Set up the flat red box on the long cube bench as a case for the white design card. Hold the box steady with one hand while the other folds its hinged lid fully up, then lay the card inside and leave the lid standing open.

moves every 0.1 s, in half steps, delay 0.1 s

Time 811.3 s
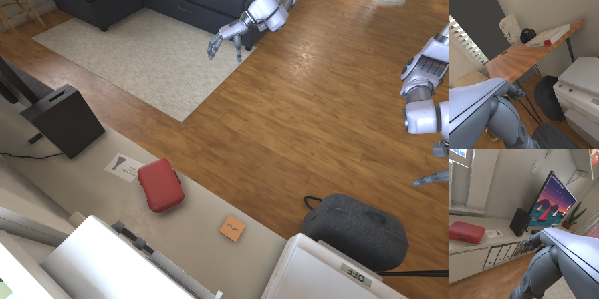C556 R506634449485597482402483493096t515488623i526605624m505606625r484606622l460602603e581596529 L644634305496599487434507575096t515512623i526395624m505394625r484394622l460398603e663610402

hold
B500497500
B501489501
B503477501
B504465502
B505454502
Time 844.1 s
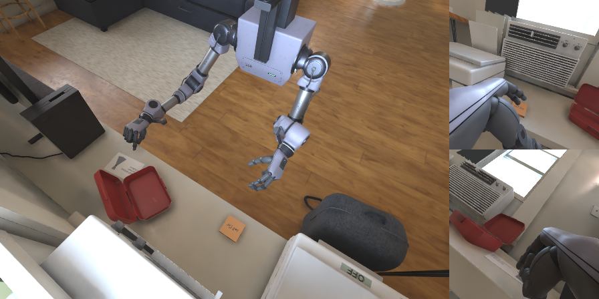C556 R399717389473567431476426437000t521544581i520547625m505544575r489540566l473538560e460716502 L532687347421562496501507600082t514502625i525405626m505405626r489460566l473463560e587724422

R462522422517500492500
R475524445512500495500
R486526470
R494526487
R497518497
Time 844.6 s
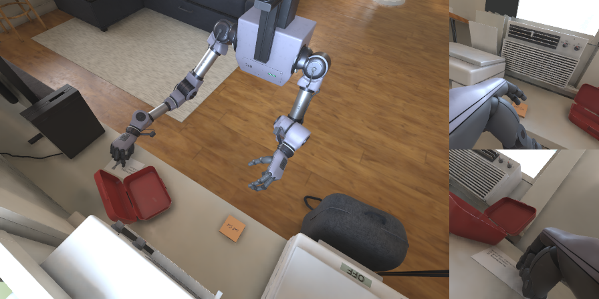C556 R393722376476574437473433431000t521544581i520547625m505544575r489540566l473538560e458709485 L532686347421562496501507600082t514502625i525405626m505405626r489460566l473463560e587724422

R499510499
hold
hold
hold
R506508513
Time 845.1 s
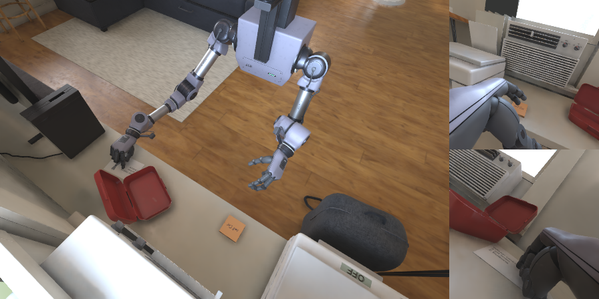C556 R393723375476574437473432431000t521544581i520548625m505544575r489540566l473538560e458709485 L532687347421562497501507600082t514502625i525405626m505405626r489460566l473463560e587724422

R513508526
R520508544i500497499
R525506558
R529506565i500494498
R529506565
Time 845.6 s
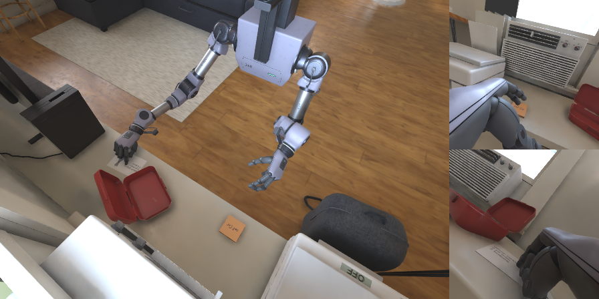C556 R397723386476574437473432431000t521544581i521551626m505544575r489540566l473538560e459714498 L532686347421562497501507600082t514502625i525405626m505405626r489460566l473463560e587724422

R529506562i499493498
R529506562i499493497
R527502554i499493497
R522494545
R518486532499498501500i500494498
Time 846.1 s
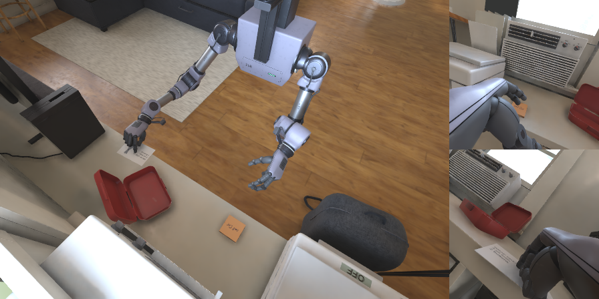C556 R403722400476574437473433431000t521544581i520546624m505544575r489540566l473538560e459715516 L532686347421562497501507600082t514502625i525405626m505405626r489460566l473463560e587724422

R514478522491498502500i500495498 L500500500
R517484522483498505500i500501500
R521494529478498509500i500503501
R524504535474498510500
R522508537474500510500i500501501
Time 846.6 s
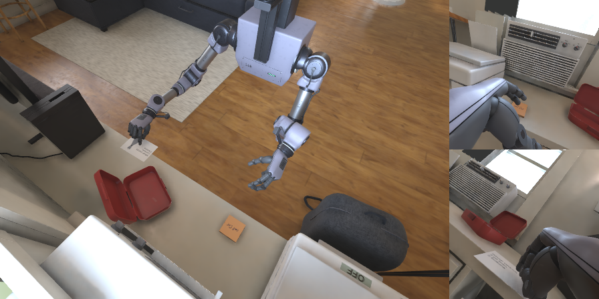C556 R407719406474564428478423440000t521544581i520545623m505544575r489540566l473538560e466720523 L531686347421561497501507600082t514502625i525405626m505405626r489460566l473463560e587724422

R519512536474500510500
R517508531477500510500i500501501
R513506526480502507500
R509502516486502505500
hold
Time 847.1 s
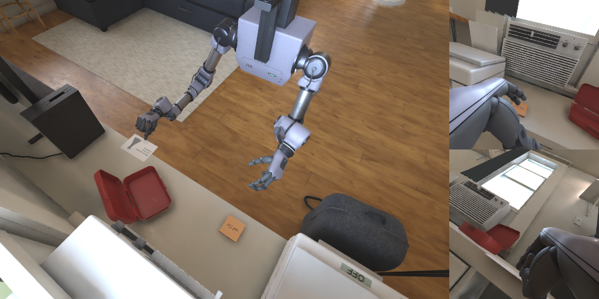C556 R412720415470546416484411457000t521544580i520546624m505544575r489540566l473537560e479725527 L532687347421562497501507600082t514502625i525405626m505405626r489460566l473463560e587724422

R500500500
hold
hold
R504500502499504501500
R510502505499506501500
